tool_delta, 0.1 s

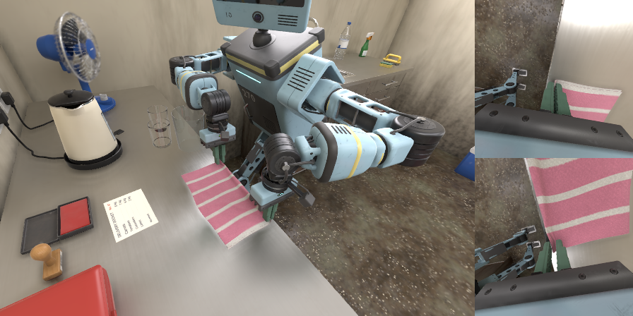R -39 482 604, 6 99 -9, -84 0 -54, 11. L 109 483 371, 1 100 -1, -85 0 -53, 4. Camera 1413, 3 61 79, 100 -5 0

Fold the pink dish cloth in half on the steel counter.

R500500497500500500515 L500500497500500500522
